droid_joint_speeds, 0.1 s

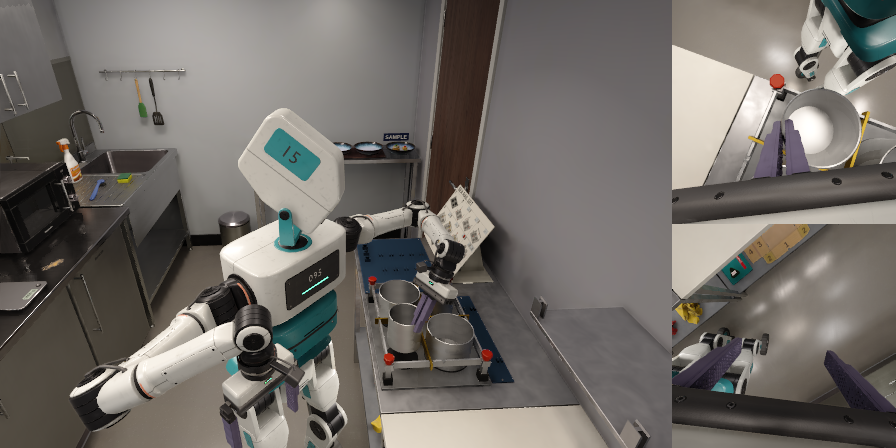R joints 110 74 -77 120 -67 114 -128, 330 -330 310, 0 0 -100, 0 -100 0, 128. L joints 76 78 -72 122 -68 84 -62, 331 244 176, -12 -40 -91, -96 28 0, 6. Torso joints 399. Base. Camera 781 -631 1046, -58 66 -47, 75 66 -1

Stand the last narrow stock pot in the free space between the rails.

[0.00, 0.00, 0.00, 0.00, 0.00, 0.00, 0.00, 0.00, -0.29, -0.02, -0.15, -0.01, -0.27, -0.31, -0.12, 1.00, 0.000, 0.000, 0.000, 0.00]
